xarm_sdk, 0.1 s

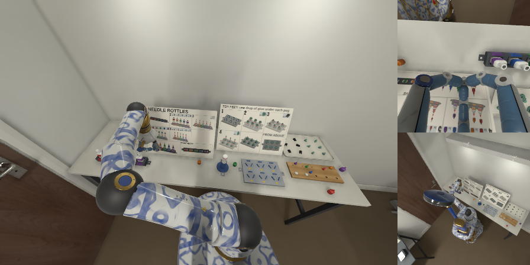R 484 289 927, -2 -2 -100, 71 70 -2, 9, tips 0 -12 132, 11 6 132, -11 6 133. Base. Camera 18 135 1508, 67 -14 -73, -20 -98 0
arm.set_servo_cartesian([483.6, 288.6, 926.9, -178.7, -0.1, 134.7])
arm.set_gripper_position(51)
arm.move_thumb(0.0, -11.6, 132.3)
arm.move_index(11.4, 6.4, 132.4)
arm.move_middle(-10.6, 6.0, 132.7)
base.move(0.0, 0.0, 0.0)

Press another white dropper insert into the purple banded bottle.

arm.set_servo_cartesian([500.7, 344.3, 917.8, -179.5, -0.5, 134.8])
arm.set_gripper_position(0)
arm.move_thumb(0.0, -6.1, 128.4)
arm.move_index(3.0, 1.9, 126.1)
arm.move_middle(-2.1, 1.6, 126.5)
base.move(0.0, -0.1, 0.0)
